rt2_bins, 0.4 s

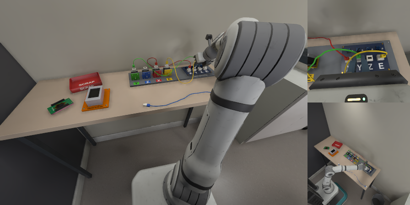R 618 -257 64, 65 2 -76, 4 -100 1, 13. Base. Head -10 45. Camera 4 135 400, 70 -13 -71, -18 -98 0

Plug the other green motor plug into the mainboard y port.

0 128 128 122 129 128 127 255 128 128 128 128 128
